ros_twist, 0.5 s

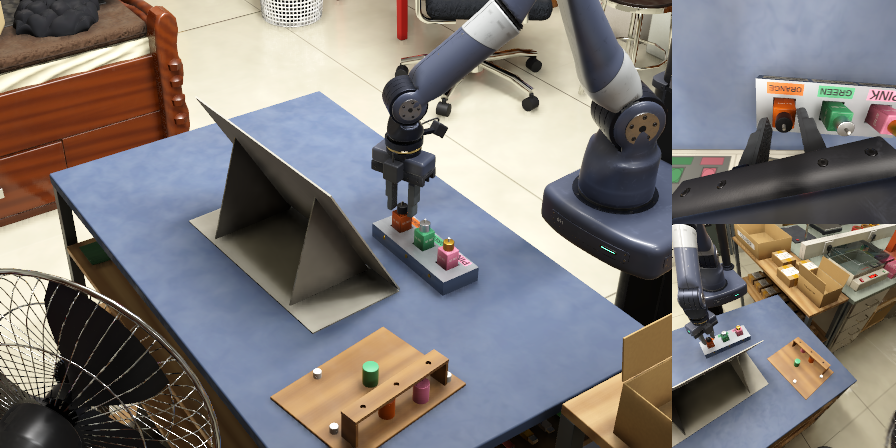R 443 -192 79, -1 0 -100, -28 96 1, 34. Base. Camera 1508 997 1150, -50 -65 -57, -79 61 -1

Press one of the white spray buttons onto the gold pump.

twist: {linear: {x: 0.001, y: 0.001, z: 0.001}, angular: {x: 0.01, y: 0.00, z: 1.89}}
gripper: {position: 0.034}
cmd_vel: {linear: {x: 0.000, y: 0.000}, angular: {z: 0.000}}
